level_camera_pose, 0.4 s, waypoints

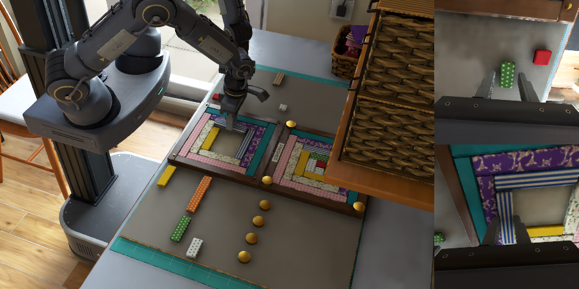R 37 923 1029, -7 100 3, -37 0 -93, 24. L 58 941 1214, 0 100 0, -93 0 37, 40. Camera 1716, -1 70 71, 100 1 0
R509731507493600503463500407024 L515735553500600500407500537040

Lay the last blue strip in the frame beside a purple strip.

R509733508500600500463500407000 L514736553500600500407500537040
